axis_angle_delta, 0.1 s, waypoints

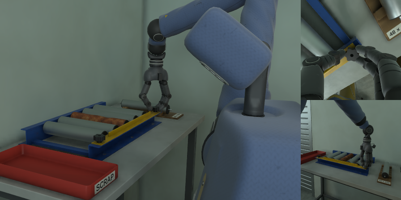R 395 -747 81, 0 0 -100, -81 -59 0, 23, tips 0 -25 176, 15 20 177, -15 22 177. Base. Camera 119 646 416, 20 -96 -21, -98 -22 3

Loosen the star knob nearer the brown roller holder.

position: -0.1 0.2 0.0; rotation: 0.01 0.00 1.00 44.8; gripper: 0.9; thumb: 0.0 2.3 -1.0; index: 0.0 -1.4 -0.5; middle: 0.0 -1.6 -0.6
base: 0.0 0.0 0.0
